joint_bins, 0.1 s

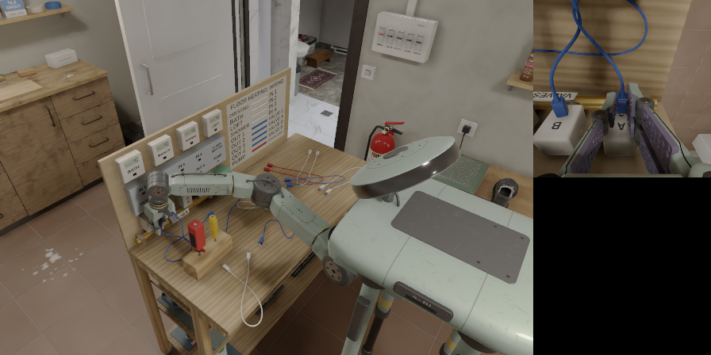R joints 12 101 -86 63 87 -90 50, 886 219 905, 25 1 -97, -2 100 0, 13. Torso joints 589. Base. Camera -45 738 1919, 49 -62 -62, -78 -63 1

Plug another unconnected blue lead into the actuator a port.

127 128 128 125 128 128 126 0 128 128 128 128
